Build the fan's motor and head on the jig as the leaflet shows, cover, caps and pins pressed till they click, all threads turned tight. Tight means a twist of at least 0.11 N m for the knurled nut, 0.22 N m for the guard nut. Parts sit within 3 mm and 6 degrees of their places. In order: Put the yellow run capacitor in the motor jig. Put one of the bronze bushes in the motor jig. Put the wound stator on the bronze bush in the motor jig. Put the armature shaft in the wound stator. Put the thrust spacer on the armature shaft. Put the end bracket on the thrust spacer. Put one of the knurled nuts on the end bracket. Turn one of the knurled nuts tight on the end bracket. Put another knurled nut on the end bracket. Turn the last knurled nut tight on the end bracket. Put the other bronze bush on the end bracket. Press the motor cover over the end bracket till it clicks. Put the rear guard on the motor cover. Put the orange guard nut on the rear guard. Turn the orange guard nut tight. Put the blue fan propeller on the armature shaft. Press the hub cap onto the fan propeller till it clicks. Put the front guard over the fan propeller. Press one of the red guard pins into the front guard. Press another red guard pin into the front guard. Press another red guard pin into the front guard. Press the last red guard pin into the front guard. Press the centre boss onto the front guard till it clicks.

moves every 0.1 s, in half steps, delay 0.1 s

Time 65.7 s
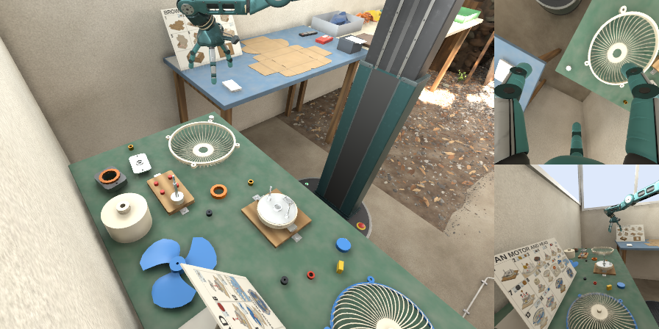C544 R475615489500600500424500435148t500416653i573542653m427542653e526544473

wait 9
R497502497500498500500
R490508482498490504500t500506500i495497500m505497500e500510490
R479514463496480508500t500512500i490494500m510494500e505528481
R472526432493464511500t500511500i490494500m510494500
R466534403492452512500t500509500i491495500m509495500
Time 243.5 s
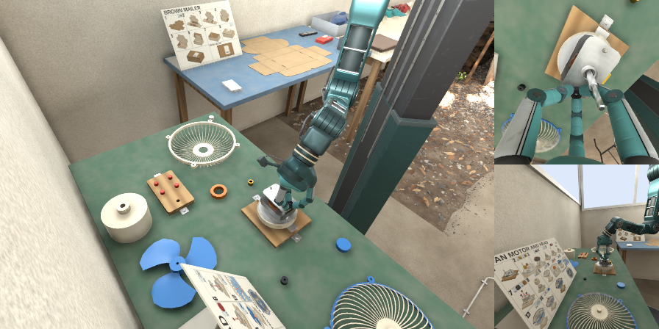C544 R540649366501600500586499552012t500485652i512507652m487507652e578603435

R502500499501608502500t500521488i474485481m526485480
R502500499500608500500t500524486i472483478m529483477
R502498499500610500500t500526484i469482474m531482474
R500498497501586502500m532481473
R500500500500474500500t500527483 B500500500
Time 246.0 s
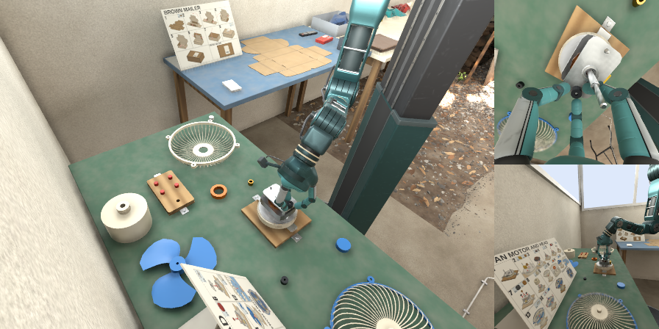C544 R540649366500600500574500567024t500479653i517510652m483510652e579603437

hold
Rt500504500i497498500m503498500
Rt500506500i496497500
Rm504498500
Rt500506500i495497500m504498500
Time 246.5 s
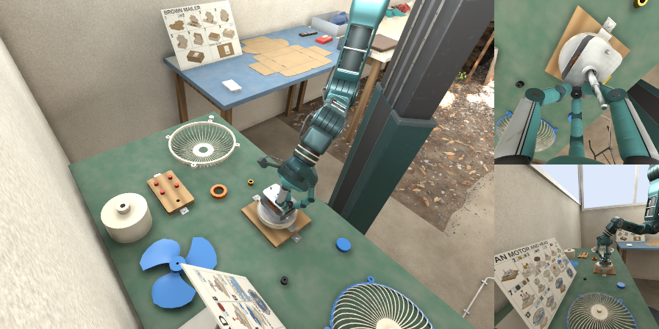C544 R540649366500600500574500567016t500483653i514508653m486508652e579603437

Rt500500499i495497500m504498500
Rt500504498i496498498m503498498
Rt500515492i483490489m516491490
Rt500525486i472484478m527484479
R502500499502512499500t500529482i467481472m532481473
R503500500502550499500i468482473
R504498499500588500500
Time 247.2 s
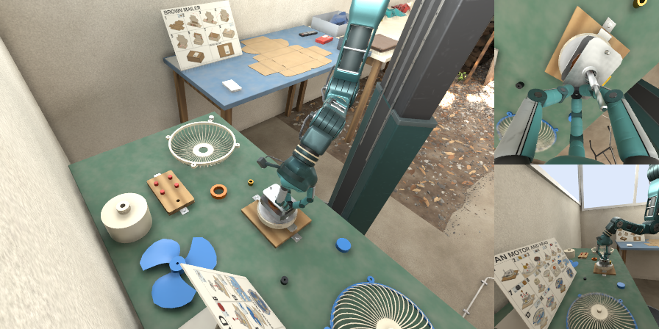C544 R539650366500600501578499562011t500486652i512507652m487507652e579603436

R504498499500606500500t500526483
R502500499500500500500i469482474m530482475
R498500501
Rt500529482m528483477
hold
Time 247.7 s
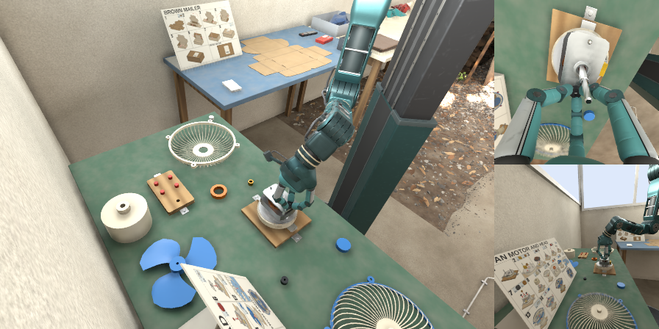C544 R540649366500600500591500541011t500484652i511507651m489506651e578602434

hold
R498500501500506500500
R498500501500538500500
R498500501500568500500
R498500501500558500500i470481475m528483477
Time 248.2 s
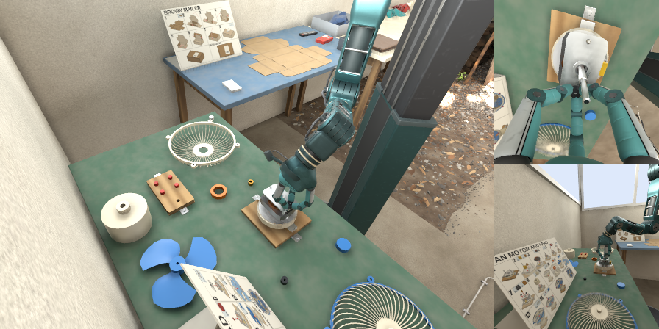C544 R540649365500600500597500524011t500484652i511506651m489506651e577602431

R498500501i470481475m528483477
R500500503502506499500i469481474m528483477
Ri469480474m528483477
Ri469480474m527482477
Rt500522487i476484482m522486484
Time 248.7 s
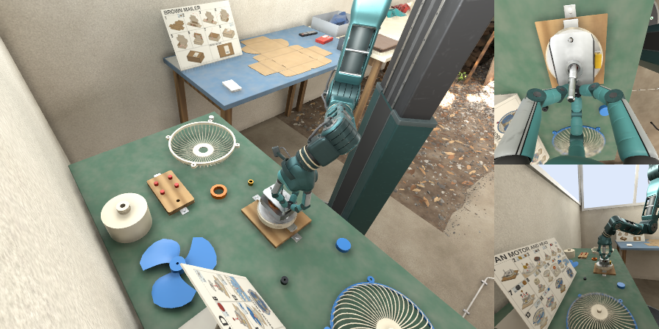C544 R540649365500600500600500506011t500484652i512507652m489506651e577602429

Rt500508496i491494495m508495495
Rt500499500i501500500m499500500
Rt500499500
Rt500499500i501501500m499501500
Rt500498500i502501500m499501500
Rt500495500i506503500m496502500
Rt500488499i510506500m489506500
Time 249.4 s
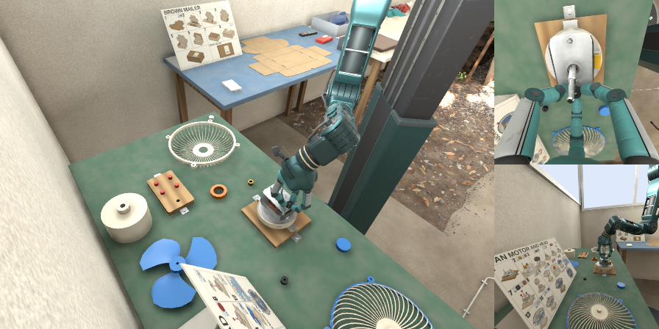C544 R540649366500600500600500506019t500481653i515509652m485508652e577602429

Rt500484499i511507500m486508500
Rt500485499m490506500
Rt500495500m495503501
Rt500502501
hold
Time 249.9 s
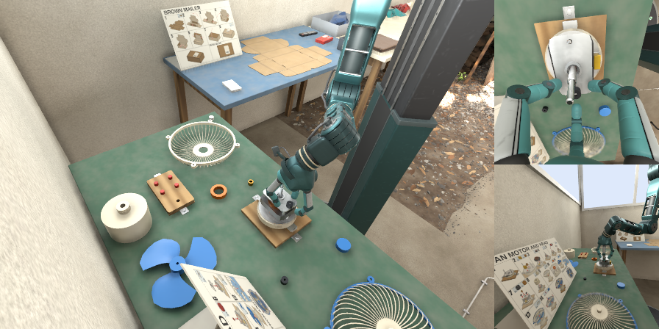C544 R540650366500600500600500506047t500466652i526515652m473516652e577602429

hold
R499496498t500502500
R499476493500494500500
R499458483500488500500
R495468460500472500500
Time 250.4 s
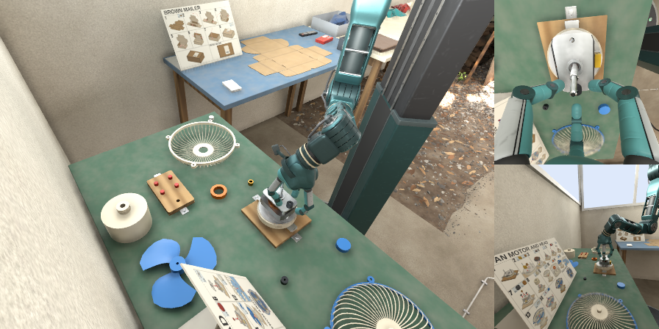C544 R540644363500600500599500512045t500469653i526515652m473516652e577602427

R493492435500458500500
R492516418500446500500
R491530411500440500500
R490548407499436498500
R490564407497436500500
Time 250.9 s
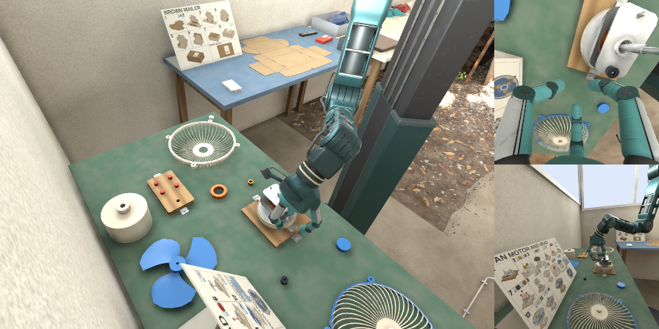C544 R538649344500600501584499554045t500469653i526515652m473516652e573598415

R491576411497438500500
R492582415497440500500
R494572430497452500500
R495554450497466500500
R498530473497480500500
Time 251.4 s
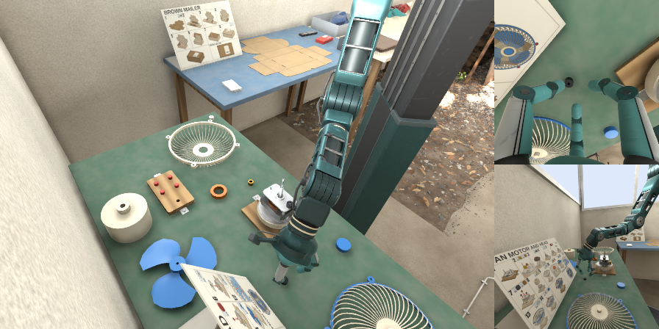C544 R536667324500600501551499586045t500469653i526515652m473516652e566590398

R498512491
R500502500
hold
hold
hold
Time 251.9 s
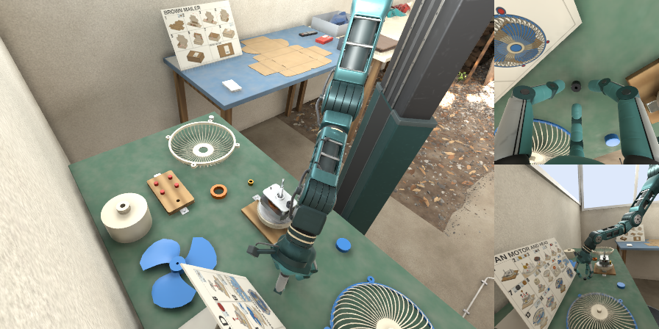C544 R536669323500600500548500588045t500469653i526515652m473516652e565588397

R500514500t500502500i499499500m502499500
R500524500t500505500i497498500m504497500
R500524500t500505500
R500516500t500505500i497498500m504497500
R500508500t500505500i497498500m504497500
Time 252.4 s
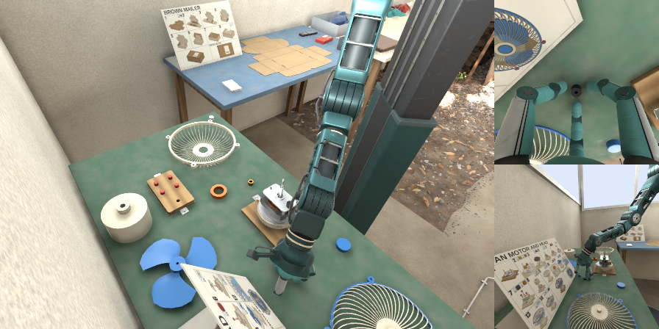C544 R536673323500600500548499588036t500475652i523514652m477513653e564587394

Rt500505500i497498500m504497500
Rt500505500i497498500m504497500
Rt500505500i497498500m505497500
Rt500505500i497498500
Rt500505500i497498500m505497500
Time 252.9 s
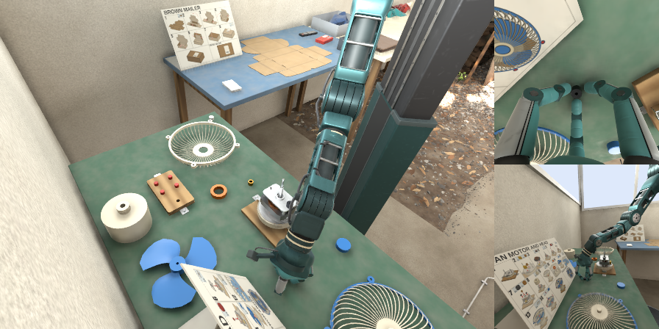C544 R536673323500600500548500587023t500482653i519511652m483510653e564587394

Rt500505500i497498501m505497500
Rt500505500i497498501m505497500
Rt500505500i496498500m505497500
Rt500501499i499499499m501499499
Rt500504498i494497497m505497497
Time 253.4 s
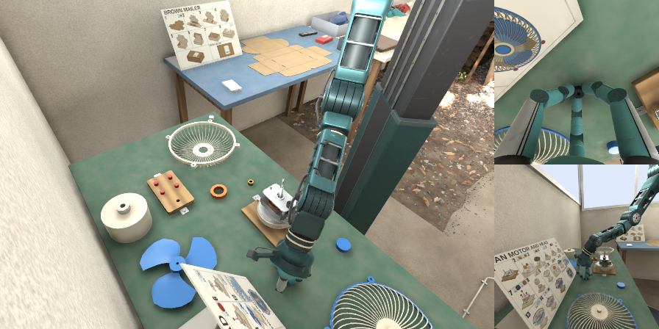C544 R536673323500600500548500587015t500487653i517510653m487507653e564587394

R500498500t500507496i490494495m509495494
R497492503t500509495i488493494m512493493
R486486512498506501500
R469482526500516500500t500508496
R446476548500528500500
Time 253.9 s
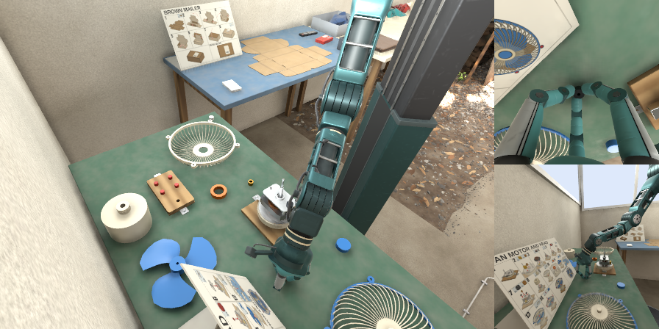C544 R533671326500600500553500585012t500488652i516509652m488507652e564589398

R423470564500538500500m510494495
R411472577500544500500
R405472579501546502500
R404474582501548502500
R404472582501548502500
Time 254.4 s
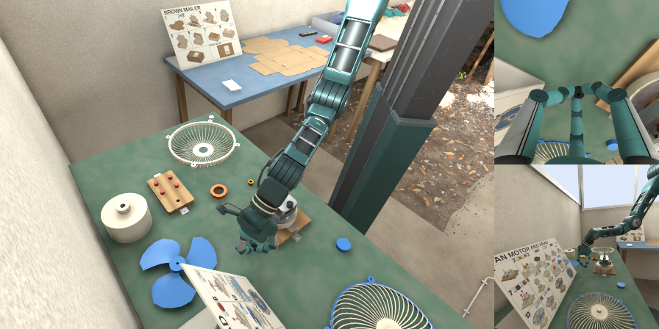C544 R511664344500600500581500559012t500488652i516509652m488507652e560594409

R406472581502546499500
R412474576502544499500
R428480560501536502500
R449486542501526502500
R474492522
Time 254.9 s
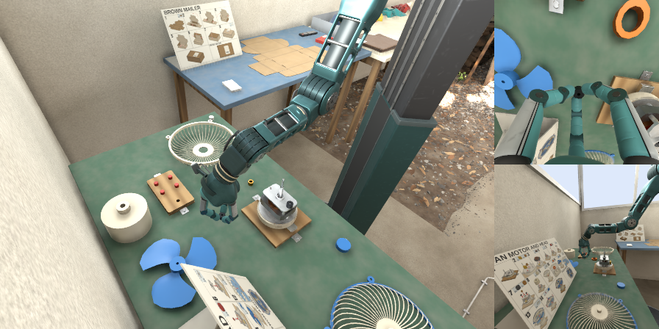C544 R491658361500600500596500528012t500488652i516509652m488507652e553593413

R492496506501504502500
hold
R502500499
B499500501
B492500508
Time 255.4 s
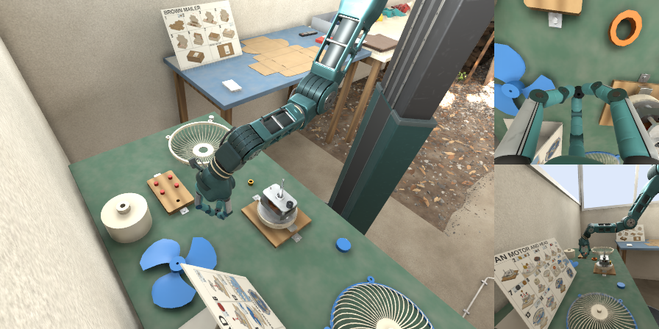C544 R490658362500600500597500526012t500488652i516509652m488507652e553593413

B479500522
R504498499 B463499539
B451498554
R513494497 B442497562
B439496565
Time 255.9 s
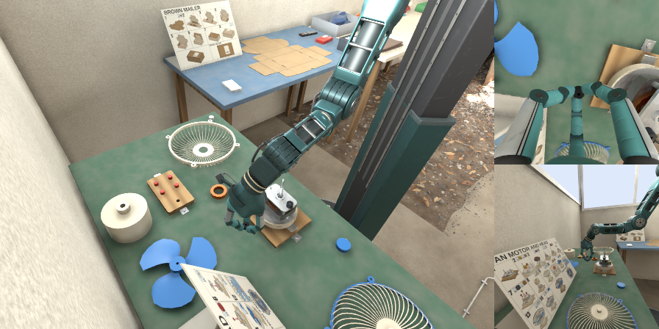C544 R521658347500600500592500539012t500488652i516509652m488507652e576593407

R503498500 B441496563
B448497555
B459498542
R493502504 B473499528
B488499513
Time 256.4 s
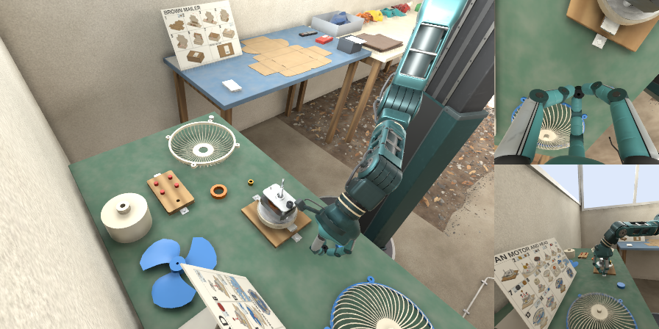C544 R566657335499600500583501556012t500488652i516509652m488507652e608593404

R490504500
hold
hold
hold
hold
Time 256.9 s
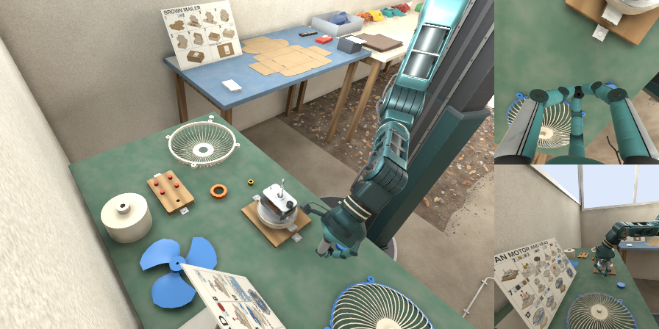C544 R563658335500600500583500555012t500488652i516509652m488507652e608593404

hold
hold
hold
R486486514500508500500 B500500500
R474466532500516500500
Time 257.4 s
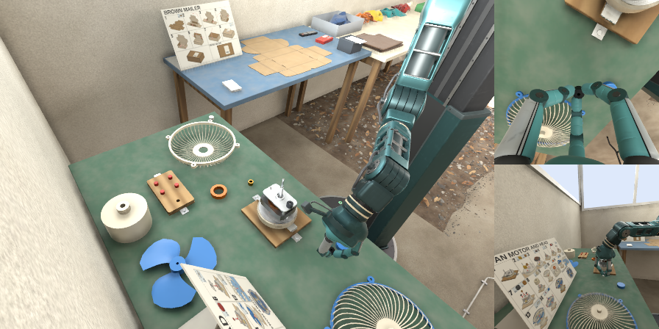C544 R563657336500600500584500554012t500488652i516509652m488507652e608593404

R461446550500526500500
R450432562500532500500
R443424569500534500500t500507497i488493494m511495495
R441422570502536499500m511495495
R438424572502538499500m511495495
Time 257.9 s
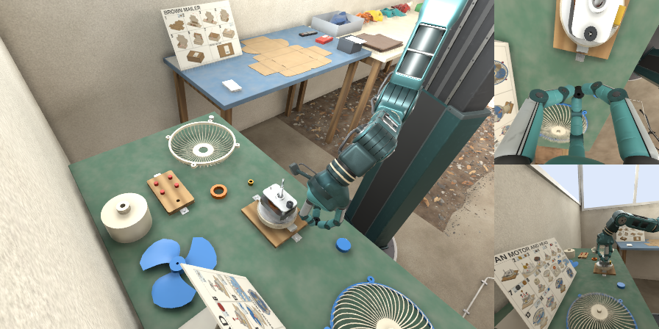C544 R551640352500600500596500529012t500488652i516509652m488507652e605595410

R436426574502538499500m511495494
R434436581502540499500m511495494
R433448582502542499500m511495494
R430478584500544500500m511495494
R433514579501542502500m511495494
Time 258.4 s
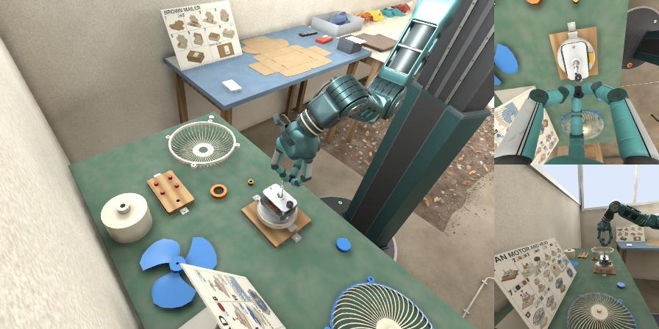C544 R533626372501600499600499493012t500488652i516509652m489507652e596593412

R454554557503530500500m511495494
R476578530503516500500m511495494
R493578511m511495494
R498558501m511496494
R500532500m511496494
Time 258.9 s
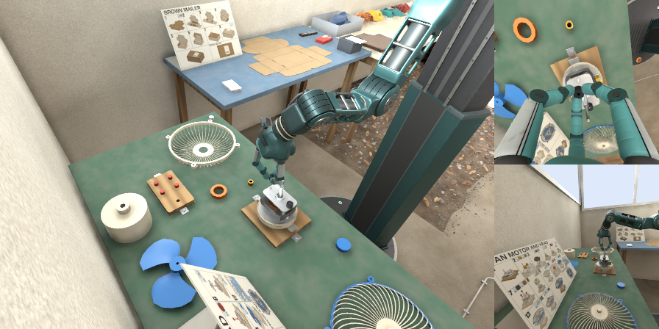C544 R526641380501600500598499478012t500488652i516509652m489507652e595594416

Ri488492493m510496494
Ri488492494m511496495
Ri488492494m511496495
Ri489493494m511495495
R502500499i489492494m511495495
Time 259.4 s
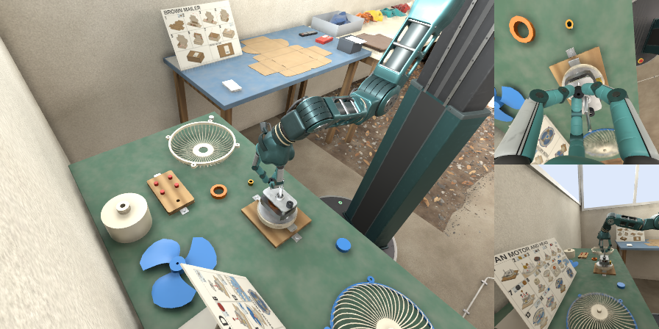C544 R526643380500600500598500478012t500488652i515509652m488507652e595594416

Rm511495494
Ri489492493m511495494
Ri489492494m511495494
R500504500m511495494
R502508499i489492494m511495495
